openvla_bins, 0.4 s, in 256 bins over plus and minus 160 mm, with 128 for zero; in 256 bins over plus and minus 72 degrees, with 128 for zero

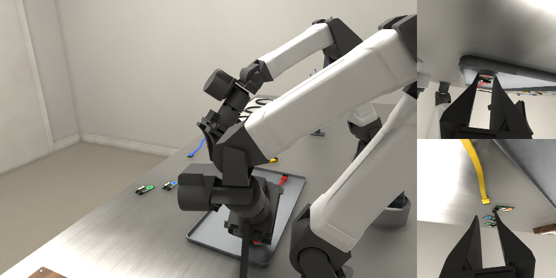R 21 58 816, -52 85 7, 43 33 -84, 27. L 91 192 554, 30 41 86, -91 -13 39, 24. Camera 1193, -2 -94 -35

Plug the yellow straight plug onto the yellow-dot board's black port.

122 142 127 123 126 134 91 128 128 128 128 128 128 142
